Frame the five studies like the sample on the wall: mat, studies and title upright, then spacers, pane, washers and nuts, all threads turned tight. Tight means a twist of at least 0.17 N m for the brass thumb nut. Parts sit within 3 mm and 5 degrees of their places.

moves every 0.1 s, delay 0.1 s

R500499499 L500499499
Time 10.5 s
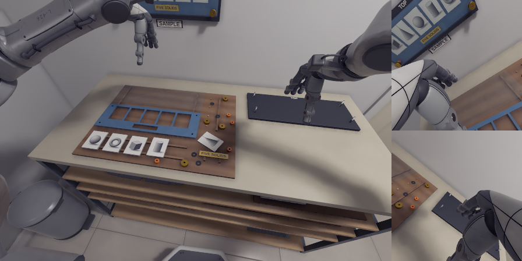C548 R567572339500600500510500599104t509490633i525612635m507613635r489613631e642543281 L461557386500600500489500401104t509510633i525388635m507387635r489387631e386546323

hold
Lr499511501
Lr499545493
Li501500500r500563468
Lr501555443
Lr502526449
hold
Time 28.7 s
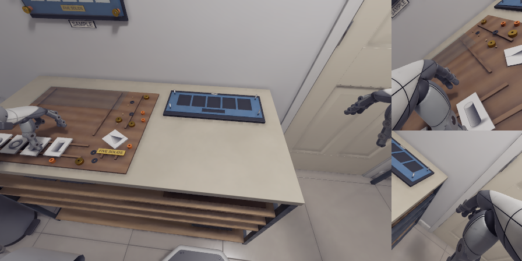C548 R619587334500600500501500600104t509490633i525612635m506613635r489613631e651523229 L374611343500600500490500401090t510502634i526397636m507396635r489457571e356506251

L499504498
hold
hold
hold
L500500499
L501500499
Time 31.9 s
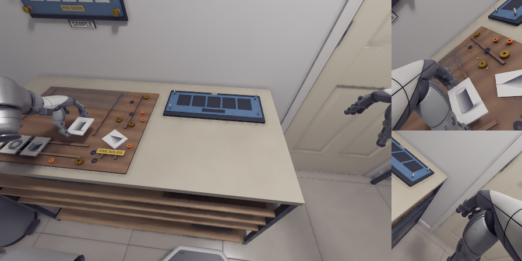C548 R619587334500600500501500600104t509490633i525612635m506613635r489613631e651523229 L395607356497600500489500401076t511495634i526403635m507403635r489455561e349526259

Re501504501 L552499524501500503500t500489500e508569550
L553498523t500489500
L553498522501500502500t500489500
L553500521501500502500t500489500
L553499520502500502500t500489500
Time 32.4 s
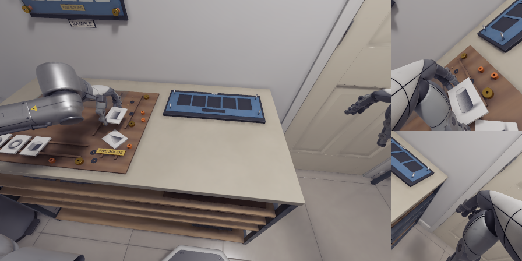C548 R619586333500600500501500600104t509490633i525612635m506613635r489613631e651523229 L423607369493600502489501401076t511495634i526403635m507403635r489454560e355559285

L553499519502500502500t500489500
L553499518501500502500t500489500
L553499518501500502500t500489500
L554499517501500502500t500489500e547511541
L554499516501500502500t500489500
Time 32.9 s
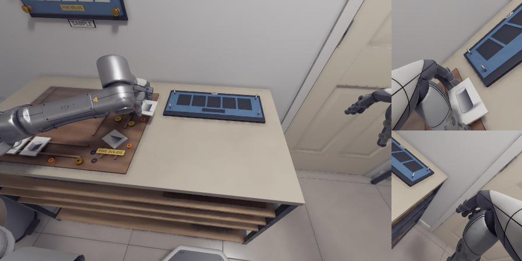C548 R619586333500600500501500600104t509490633i525612635m506613635r489613631e651522228 L451607380489599503489502401076t511495634i526403635m507403635r489454560e376574311

L553499516501500502500t500489500
L553500516502500501500t500489500
L554499515502500501500t500489500
L554499515501500501500t500489500e553498524
L553499515501500502500t500489500
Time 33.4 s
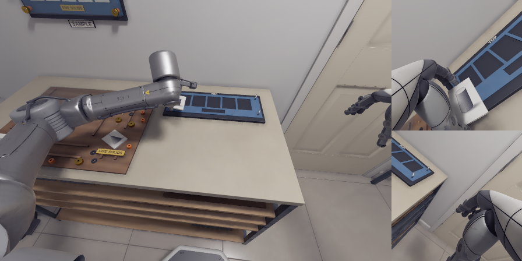C548 R619587333500600500501500600104t509490633i525612635m506613635r489613631e651522228 L480607389486599505490503401076t511495634i526403635m507403635r489454560e403577328

L553499515t500489500
L553499515502500501500t500489500
L553499515502500501500t500489500
L553499515502501501500t500489500e557489508
L553501515502501501500t500489500
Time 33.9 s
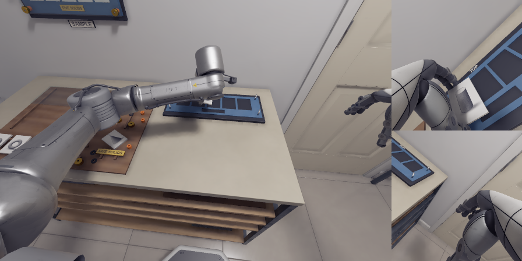C548 R619587333500600500501500600104t509490633i525612635m506613635r489613631e651522228 L509607397482598506490504401076t511495634i526403635m507403635r489454560e433574337

L550506515502500501500t500489500
L545511514t500489500
L529515509501500500500t500489500
L512516504t499489500
L501511501t499489500m499506500
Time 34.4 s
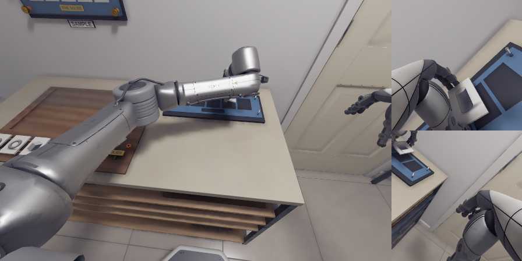C548 R619587333500600500501500600104t509490633i525612635m506613635r489613631e650522228 L533611405478597506490504401076t511495634i526403635m507403635r489454560e461570336

L498504500t499489500
Lt499489500
Lt499489500m500505500
Lt499489500
L498499499t499489500
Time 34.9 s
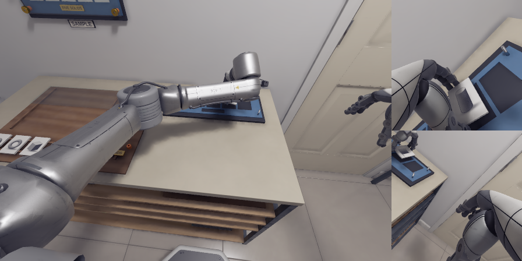C548 R619587333500600500501500600104t509490633i525612635m506613635r489613631e650522228 L534614405479598507489505401076t511495634i526403635m507403635r489454560e462572336

L498500499t499489500
L498502499t499489500
L498505499t499489500
L498506499t499489500
L498506499t499489500
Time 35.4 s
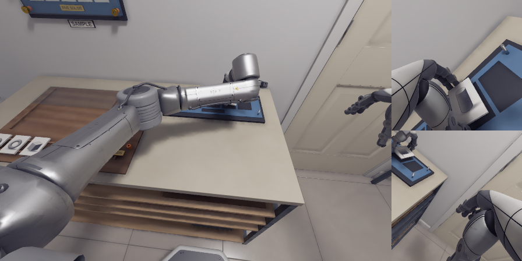C548 R619587333500600500501500600104t509490633i525612635m506613635r489613631e650522228 L534616405479598507489505401076t511495634i526403635m507403635r489454560e461573336

L498507498t499489500
L499507498t499489500
L500505498500501500500t499489500
L500501498t499492500i500504500m500504500
L500499497t500497500i500501500m500501500
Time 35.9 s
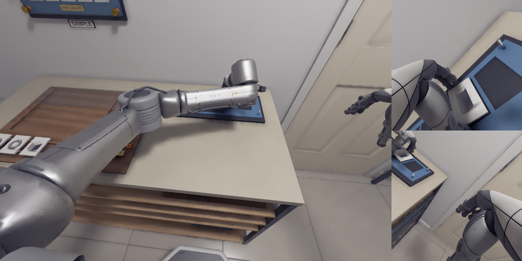C548 R619587333500600500501500600104t509490633i525612635m506613635r489613631e650522228 L534620405479598507489505401076t511495634i526403635m507403635r489454560e461575335

L500499497t500501500i500499500m500499500
hold
Lt500501500i500499500m500499500
Lt500501500i500499500m500499500
Lt500503500i500497500m500497500
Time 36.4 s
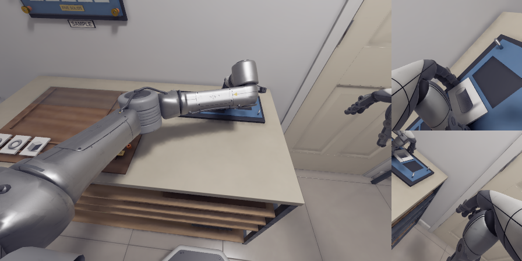C548 R619587333500600500501500600104t509490633i525612635m506613635r489613631e650522228 L534620404479598507489505401079t511497634i526401635m507401635r489454560e461576335

Lt499506500i500495500m500495500r500501503
Lt499505500r500501506
Lt500502500r500501506
Lr500501506
Lr500501505
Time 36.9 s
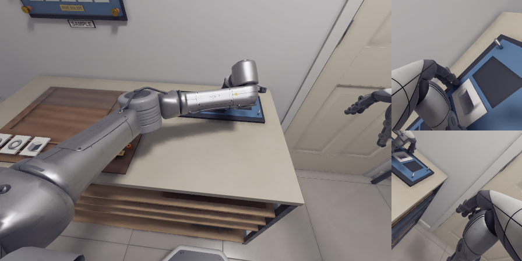C548 R619587333500600500501500600104t509490633i525612635m506613635r489613631e650522228 L534620404479598507489505401089t510502634i526396635m507396635r489455566e461576335

Lr500501505
Lr500501503
hold
hold
L498493499e502494502
L498486499e501490503
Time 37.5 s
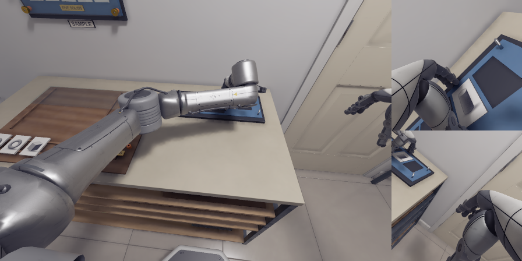C548 R619587333500600500501500600104t509490633i525612635m506613635r489613631e650522228 L534620404479598507489505401089t510501634i526396635m507396635r489457571e461576335

L499477499e502488503
L499471499e503487503
L499474499e503487503
L499483499e503490502
L499491500
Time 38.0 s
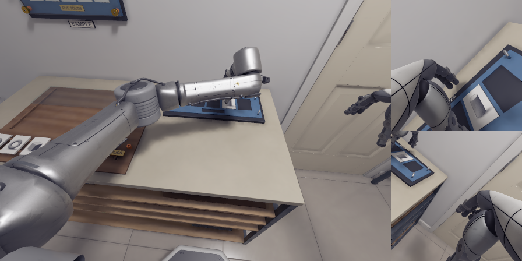C548 R619587333500600500501500600104t509490633i525612635m506613635r489613631e650522228 L534609404479598507489505401089t510501634i526396635m507396635r489457571e461570337

hold
hold
hold
B500502500
B499506500
B497513500
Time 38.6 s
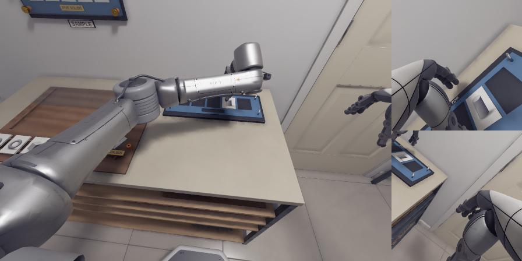C548 R619587333500600500501500600104t509490633i525612635m506613635r489613631e650522228 L534607405479598507489505401089t510501634i526396635m507396635r489457571e460568337

B496521500
B495529500
L497498499 B494535500
B492541499
B491547499
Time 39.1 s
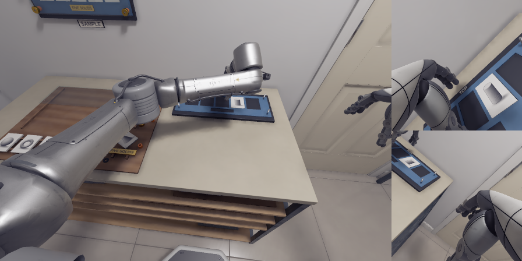C548 R618586333500600500501500600104t509490633i525612635m506613635r489613631e650522228 L534607405479598507489505401089t510501634i526396635m507396635r489457571e460568337

B490553500
B490558500
L498499499 B489562500
B488565499
B488568499
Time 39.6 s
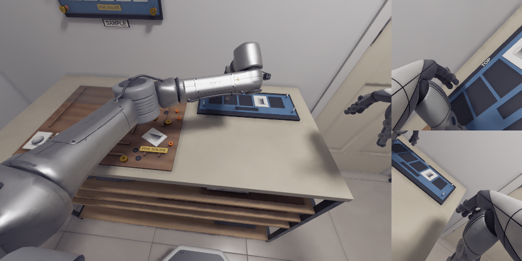C548 R618586333500600500501500600104t509490633i525612635m506613635r489613631e650522228 L534607405479598507489505401089t510501634i526396635m507396635r489457571e460568337

B488570500
B487572500
B486572500
B487572499
B487571500
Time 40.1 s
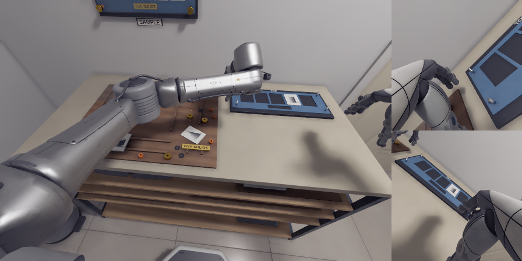C548 R619587333500600500501500600104t509490633i525612635m506613635r489613631e650522228 L534607404479598507489505401089t510501634i526396635m507396635r489457571e461568337

B487570500
B487568500
B488565499
B489561499
B490556499
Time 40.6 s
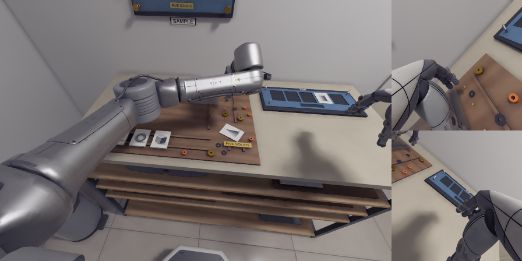C548 R619586333500600500501500600104t509490633i525612635m506613635r489613631e651522228 L534607405479598507489505401089t510501634i526396635m507396635r489457571e461568337

B491551500
B492546500
B493540500
B494533500
B495526500
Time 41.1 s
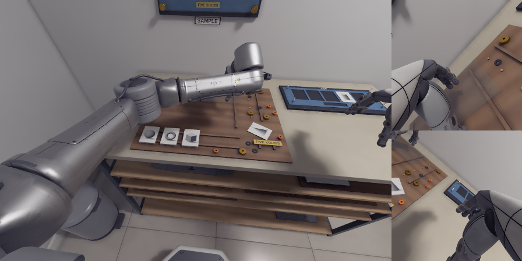C548 R619586333500600500501500600104t509490633i525612635m506613635r489613631e651522228 L535607405479598507489505401089t510501634i526396635m507396635r489457571e462568337

B496519500
B498512500
hold
hold
hold
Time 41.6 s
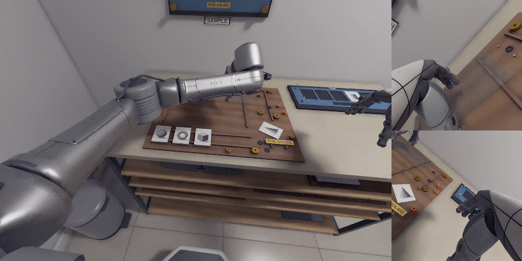C548 R619586333500600500501500600104t509490633i525612635m506613635r489613631e651522228 L535607405479598507489505401089t510501634i526396635m507396635r489457571e462568337

hold
hold
hold
hold
hold
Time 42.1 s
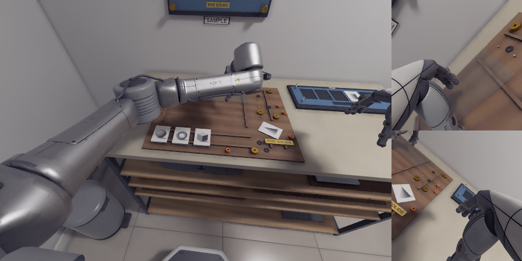C548 R619586333500600500501500600104t509490633i525612635m506613635r489613631e651522228 L534607405479598507489505401089t510501634i526396635m507396635r489457571e461568337

L491498498
L479498497500500499500
L464498495499501498500
L452497493499501497500
L445497492499501497500e444506501
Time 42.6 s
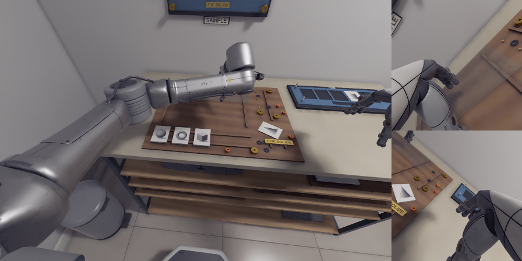C548 R619587333500600500501500600104t509490633i525612635m506613635r489613631e650522228 L526607403481598507488505401089t510501634i526396635m507396635r489457571e451570338

L443497492499501498500e443505497
L443496492498501498500e445505493
L443497492498501498500e445505489
L442497492498501498500e446504486
L442497492498501498500e448501484
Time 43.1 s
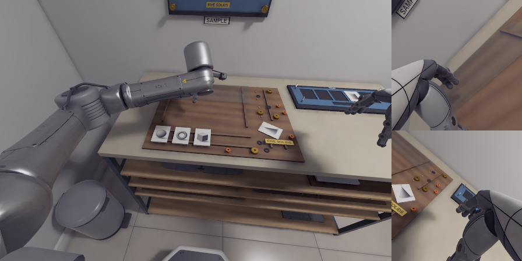C548 R619587333500600500501500600104t509490633i525612635m506613635r489613631e651522228 L498605399486599507486505401089t510501634i526396635m507396635r489457571e421574335

L443497492498501497500e449499481
L443497492498501497500e450497478
L443497492499501498500
L443497492499501498500
L443497492498501498500
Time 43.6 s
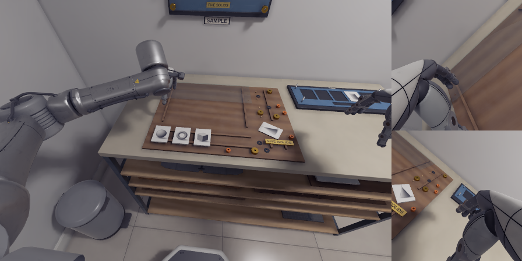C548 R619587333500600500501500600104t509490633i525612635m506613635r489613631e651522228 L468604395490599505484503401089t510501634i526396635m507396635r489457571e393574324

L443497493498501497500
L443497493499501497500
L443497492499501497500e462483466
L443497492498501498500
L443497492498501498500
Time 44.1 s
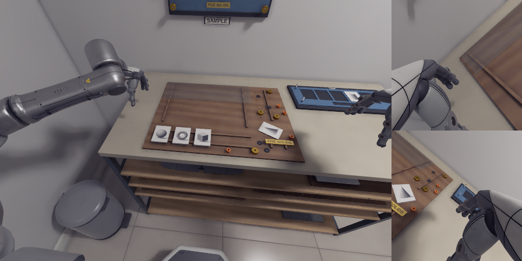C548 R619587333500600500501500600104t509490633i525612635m506613635r489613631e651522228 L439603391495600503482502402089t510501634i526396635m507396635r489457571e370568306

L445497492499501497500
L448497492
L460498494499500498500
L474498496
L488499498
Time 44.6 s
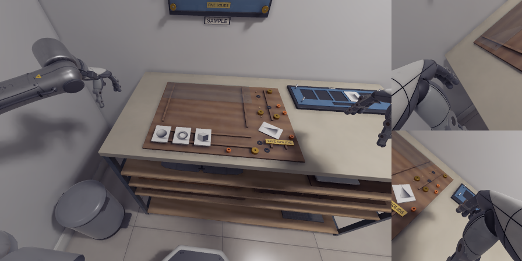C548 R619586333500600500501500600104t509490633i525612635m506613635r489613631e651523228 L412602388500600501480501402089t510501634i526396635m507396635r489457571e357558289

L496499499
hold
L500499499
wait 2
L501500499
hold
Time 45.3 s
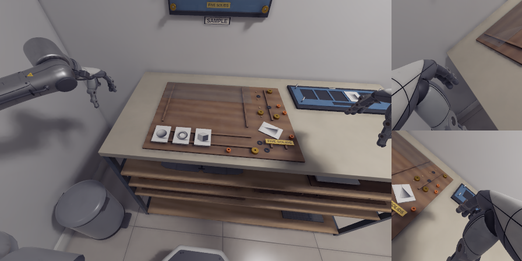C548 R619586333500600500501500600104t509490633i525612635m506613635r489613631e651523228 L409602387500600500480500402089t510501634i526396635m507396635r489457571e356557287

hold
L500499499
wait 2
R499499499
R497499500501501502500
R493499501501502505500
R488499503502504509500
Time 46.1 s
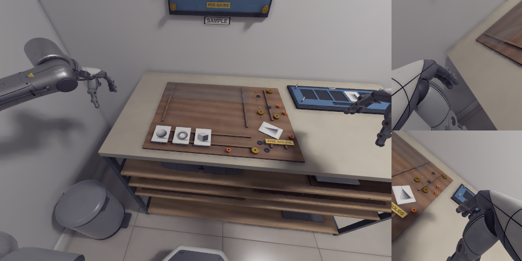C548 R618586334498600501502499600104t509490633i525612635m506613635r489613631e651523228 L409602387500600500480500402089t510501634i526396635m507396635r489457571e356557287

R483498505502506513500 L500499499
R478498507503508516500
R474496509503510520500e503512507
R470494510503511524500e503512507
R467491512502512528500e504515508
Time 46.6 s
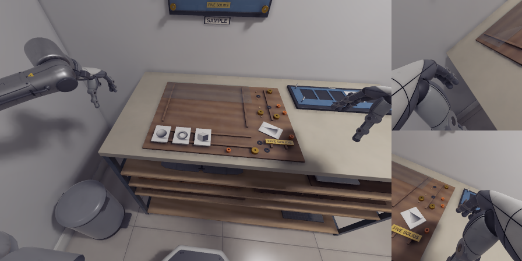C548 R606585338470595507517498599104t509490633i525612635m506613635r489613631e652527230 L409602387500600500480500402089t510501634i526396635m507396635r489457571e356557287

R464489513501514532500e504517510
R462485515499516536500e504518512
R462481515497517540500e503518513
R463477516496517543500e503519513
R466475516494517545500e502520515
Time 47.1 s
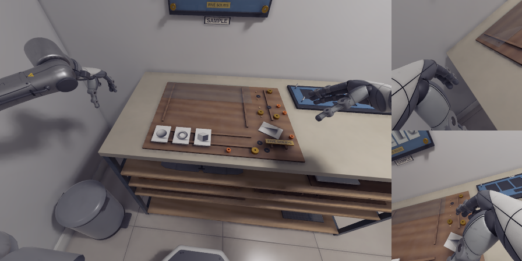C548 R584576347422559521539520590104t509490633i525612635m506613635r489613631e654534236 L409602387500600500480500402089t510501634i526396635m507396635r489457571e356557287

R469473517490517548500e502522517
R472472518487517551500e500524521
R477472519485517554500e499522521
R482474519482516555500e498521522
R485478520479514556500
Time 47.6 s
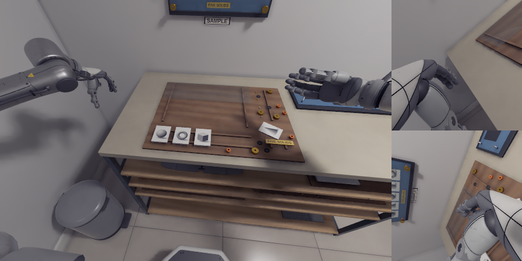C548 R569558358412485545522571567104t509490633i525612635m506613635r489613631e654544245 L409602387500600500480500402089t510501634i526396635m507396635r489457571e356556287

R488483520477513558500
R491490520474512559500
R492497520473511558500e493518527
R491504519472510558500e491516529
R489509518471509558500e489514531
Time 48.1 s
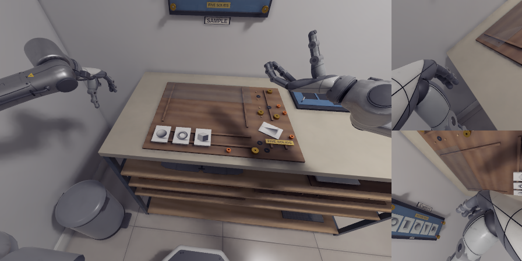C548 R566551371470447579446578532104t509490633i525612635m506613635r489613631e652555258 L409602387500600500480500402089t510501634i526396635m507396635r489457571e356557287

R486512518469508559500e487515532
R480513519469507560500e483513537
R472512522468508560500e478510544
R462510523466509560500e472504551
R452510521464510558500e466499555
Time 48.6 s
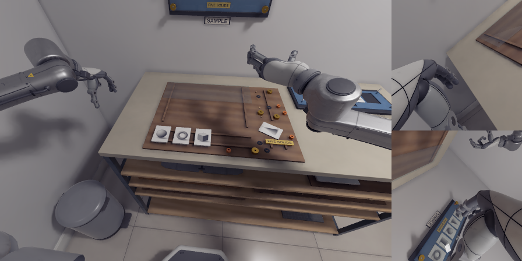C548 R557560383520500598402498520104t509490633i525612635m506613635r489613631e643562277 L409602387500600500480500402089t510501634i526396635m507396635r489457571e356557287

R443511514463510554500e461492555
R436514506463511548500e457488553
R434515496463513541500e455483549
R436516488464514534500e453482544
R440517481467515527500e453480538
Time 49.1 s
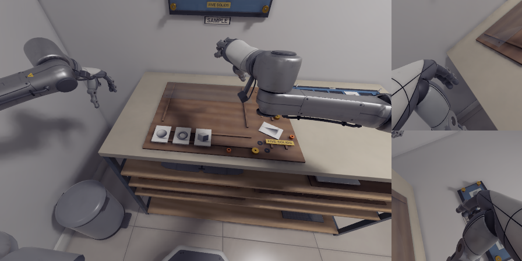C548 R525572386506575566440450562104t509490633i525612635m506613635r489613631e623558304 L409602387500600500480500402089t510501634i526396635m507396635r489457571e356556287

R445517475470516520500e453478533
R452516471473517515500e454475529
R460516469476518510500e456476523 Le501502502
R467514469480518505500e457476519
R474512470484516502500e461480515
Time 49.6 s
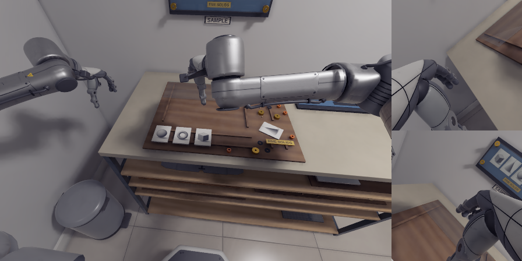C548 R498582370493597522478477595104t509490633i525612635m506613635r489613631e599546321 L409602387500600500480500402089t510501634i526396635m507396635r489457571e356556287

R480510472487515500500e465481511
R486508475490514499500e469482508
R490508478492512498500e473487506 L501500499500501500500
R493504482494509497500e477487504
R496504486496507497500e482491503
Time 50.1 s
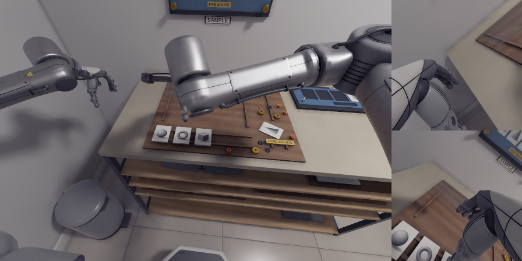C548 R489588357497600503504497600104t509490633i525612635m506613635r489613631e581536326 L409602387500600500480500402089t510501634i526396635m507396635r489457571e356556287

R498502490497505498500e487495502
R499500494498503499500
hold
hold
hold
hold
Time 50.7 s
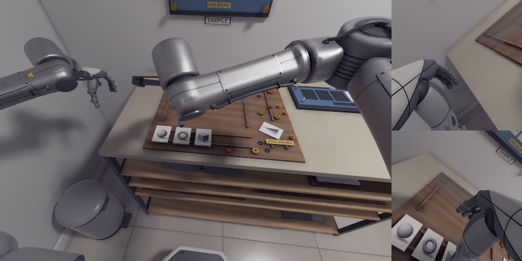C548 R488590353500600499510501599104t509490633i525612635m506613635r489613631e576534327 L409602387500600500480500402089t510501634i526396635m507396635r489457571e356556287

hold
R502499499
R503499499
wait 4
Rr500491501
Rr499460495
Ri501500500r500434467
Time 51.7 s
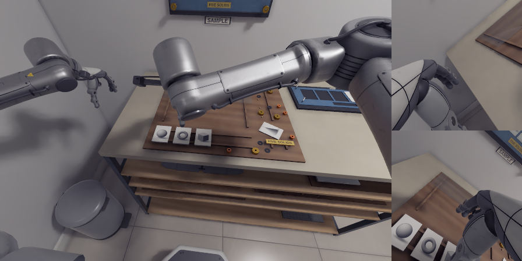C548 R489590353500600499510501599104t509490633i525612635m506613635r489611632e576534327 L409602387500600500480500402089t510501634i526396635m507396635r489457571e356556287

Rr500443446
Rr502472451
Rr501494474
Rr501500490
Rr500500494
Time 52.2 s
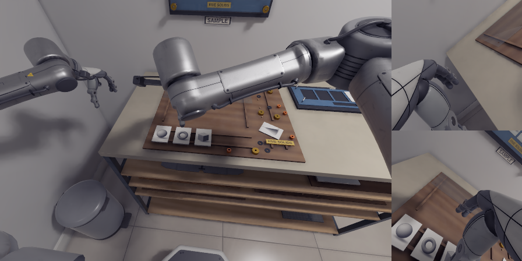C548 R489590353500600500510500599104t509490633i526612635m506613635r489543577e576534327 L409602387500600500480500402089t510501634i526396635m507396635r489457571e356556287

R501502499t501505501i500496501m500496500r500501496
R501508499t501507501i500495501m500495500
R500518498501500500500i500495500m500495500
R500530498t501504500i500496500m500495500
R501538499i500497500m500496500
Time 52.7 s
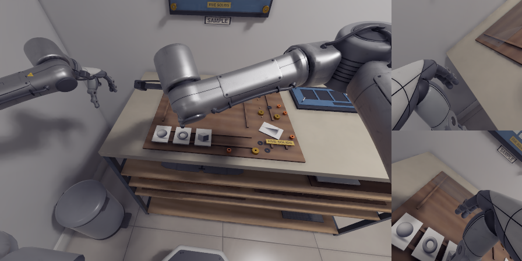C548 R489593353500600500510500599095t510496634i526607636m506608635r489543571e576536327 L409602387500600500480500402089t510501634i526396635m507396635r489457571e356556287

R501540499t500505500m500497500e498525502
R501533498t500500499i500500499
R501523498t500502500i500499500m500498500
R500512498t500498500m500499500
R500504499
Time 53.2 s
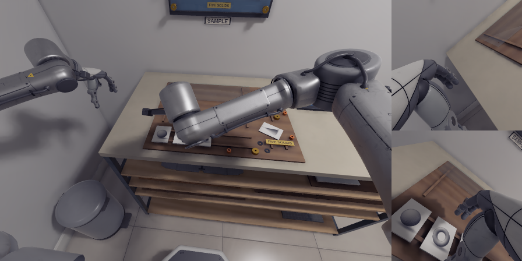C548 R489612353500600500510500599088t510500634i526604635m506604635r489543571e575548328 L409603387500600500480500402089t510501634i526396635m507396635r489457571e356556287

R501500499
hold
hold
hold
R502505500
R503511501
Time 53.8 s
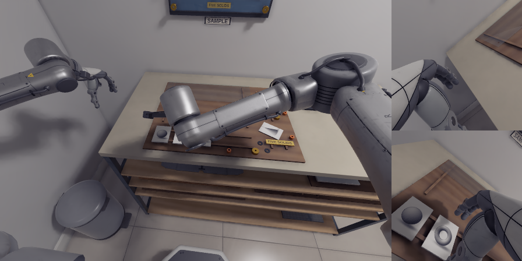C548 R489613353500600500510500599089t510498634i526603636m506603635r489543571e575549328 L409602387500600500480500402089t510501634i526396635m507396635r489457571e356556287

R503516500
R502517500t500501500m500498500
R501513499t501504500i500496500m500495500
R501507499t501508500i500493500
Rt501504500i500491500m500495500
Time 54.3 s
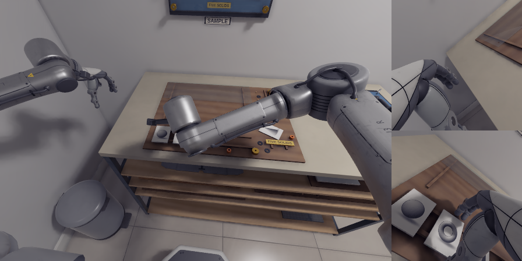C548 R489621353500600500510500599086t510500634i526603636m506601635r489543571e575555327 L409603387500600500480500402089t510501634i526396635m507396635r489457571e356556287

R501500499t501504500i500497500m500495500
Rt500502500i500501500m500499500e498496501
Rt500508500i500501500m500499500r500500499
Rt500512500i500497500m500497500r500500497
Rt500510500
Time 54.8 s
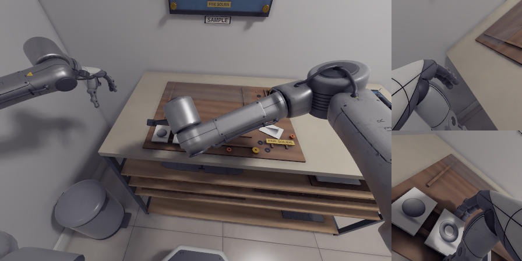C548 R490621353500600500510500599078t511504634i526598636m506598635r489543571e575553328 L409602387500600500480500402089t510501634i526396635m507396635r489457571e356556287

R501498499t500510500i499494500m500493499r500500497 L503499498
R501491499t500510500i499494500m500492499r500500497 L509499496
R503481499t500510500r500500497 L518499493500499500500
R512469499t500511500r500500497 L532500488
R524463499t500511500m500494500r500501497 L545501484500499500500
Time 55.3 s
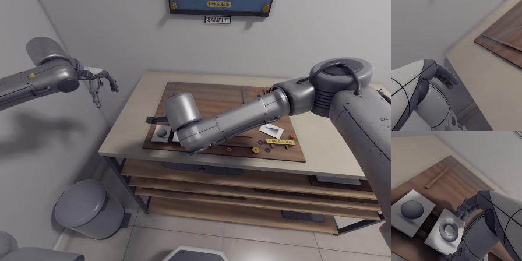C548 R490617354500600500510500599076t511505634i525597635m506597635r489544566e576551328 L413602386500600500480500402089t510501634i526396635m507396635r489457571e357557288

R540471500500499500500t500511500r500501497e540479490 L552501482500498500500
R551483500500498500500t500511500r500501497e550486484 L554502481
R556491500500498500500t500511500e554491479 L555502481500499500500
R557495499499498500500t500511500r500501498e555494474 L554503481500499500500
R556496499499498500500t500511500i500495500e553494471 L553501481500499500500e529519530
